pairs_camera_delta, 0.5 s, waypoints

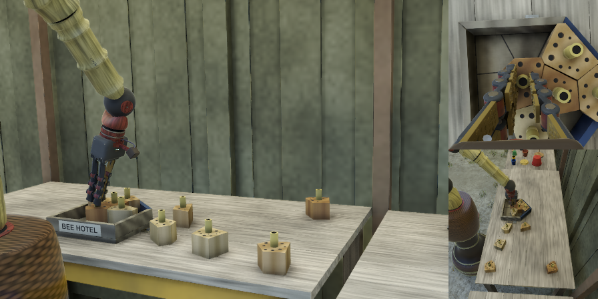R -351 128 1425, -28 91 30, 44 -15 89, 15. Camera 416, -3 -99 -15

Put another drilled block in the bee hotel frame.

position x=+0 y=+0 z=+0 grip=+16
